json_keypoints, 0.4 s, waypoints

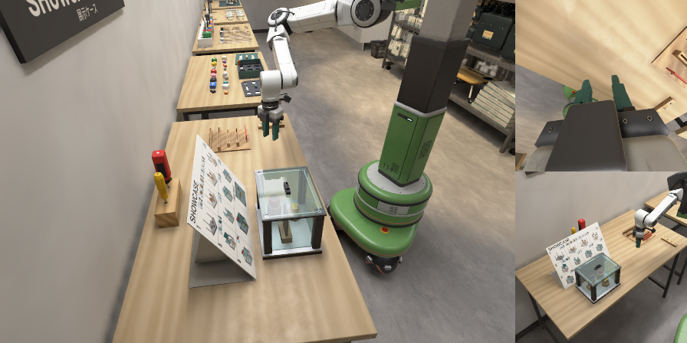R 694 -70 158, 0 0 -100, 38 -93 0, 39. Base. Camera 1187 867 768, -33 -73 -60, -90 44 -4
{"arm": {"points": [694.3, -70.4, 278.2, 683.2, -43.0, 158.2, 705.4, -97.3, 158.1]}, "base": [0.0, 0.0, 0.000]}

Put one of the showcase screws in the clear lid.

{"arm": {"points": [644.0, -205.3, 244.3, 641.1, -176.4, 124.3, 646.2, -234.8, 124.4]}, "base": [0.0, -0.2, 0.000]}
